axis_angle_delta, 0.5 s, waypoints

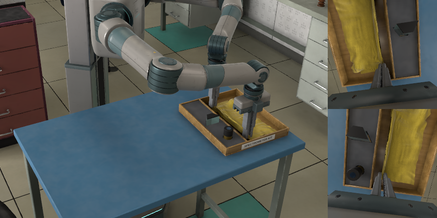R 635 -371 876, 0 1 -100, 76 65 1, 8. L 485 -193 879, 0 0 -100, -76 -65 0, 2. Base. Camera 617 -1848 1893, -17 83 -54, 98 21 2

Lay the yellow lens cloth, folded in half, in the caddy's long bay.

right position: 0.1 -0.1 0.1; rotation: 0.71 0.70 0.01 0.1; gripper: 2.1
left position: -0.1 0.0 0.0; rotation: 0.42 0.81 -0.41 0.1; gripper: 1.6
base: 0.0 0.0 0.0
